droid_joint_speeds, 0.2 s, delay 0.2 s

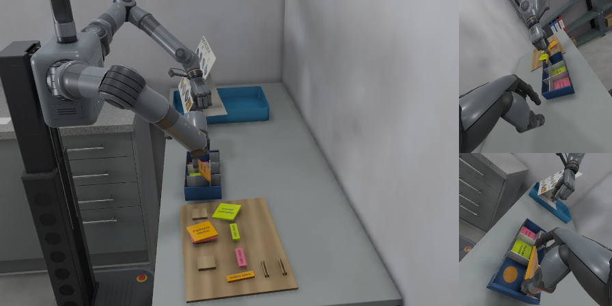R joints 89 72 -124 111 -33 19 99, 443 -112 126, 1 0 -100, 16 99 0, 47, tips 16 4 123, 28 90 125, 6 45 63, -14 43 56. L joints 86 96 -106 126 126 -27 -51, 464 232 172, 4 -8 -100, -38 92 -9, 10, tips 17 -28 124, 25 -65 125, 6 -44 75, -13 -40 67. Torso joints 769. Base. Camera 454 -1511 909, 6 88 -47, 100 -9 -3

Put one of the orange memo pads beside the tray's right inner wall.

[-0.11, 0.06, 0.02, 0.14, -0.17, -0.34, -0.14, 0.67, 0.000, 0.000, 0.000, 0.000, 0.000, 0.000, 0.000, 0.000, 0.000, 0.000, 0.000, 0.000, 0.00, -0.01, 0.00, -0.01, 0.01, 0.00, 0.00, 0.90, 0.000, 0.000, 0.000, 0.000, 0.000, 0.000, 0.000, 0.000, 0.000, 0.000, 0.000, 0.000, 0.000, 0.000, 0.000, 0.00]
